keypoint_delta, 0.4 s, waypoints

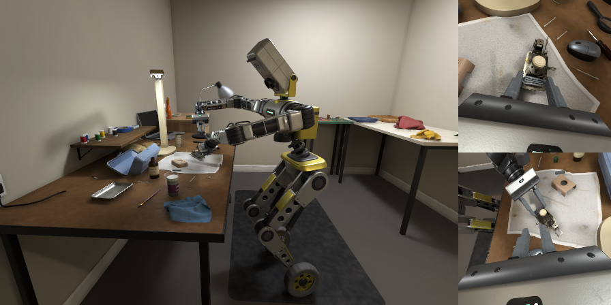R -185 264 1443, 13 69 -71, -98 0 -18, 22. L -175 391 1309, -48 64 59, 78 1 62, 45. Base. Camera 424, 0 28 96, 100 0 0

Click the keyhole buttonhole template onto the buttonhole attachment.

R500500500 L500482500492500494507501506 B500500500
